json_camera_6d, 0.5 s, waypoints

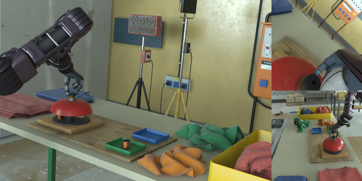R -275 10 1585, -7 98 20, 64 -11 76, 22, tips 13 15 105, 13 63 106, 6 36 62, -9 34 55, -18 33 49. Base. Camera 505, 7 -98 -20
{"arm": {"position": [-0.275, 0.010, 1.585], "rotation": [-0.764, -0.186, 0.618, 0.641, -0.110, 0.760], "gripper": 0.022, "thumb": [0.013, 0.015, 0.105], "index": [0.013, 0.063, 0.106], "middle": [0.006, 0.036, 0.062], "ring": [-0.009, 0.034, 0.055], "little": [-0.018, 0.033, 0.049]}, "base": [0.000, 0.000, 0.000]}

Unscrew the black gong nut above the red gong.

{"arm": {"position": [-0.276, 0.010, 1.585], "rotation": [0.109, -0.191, 0.976, 0.991, 0.097, -0.092], "gripper": 0.022, "thumb": [0.013, 0.015, 0.105], "index": [0.013, 0.063, 0.106], "middle": [0.006, 0.036, 0.062], "ring": [-0.009, 0.033, 0.056], "little": [-0.018, 0.032, 0.050]}, "base": [0.000, 0.000, 0.000]}
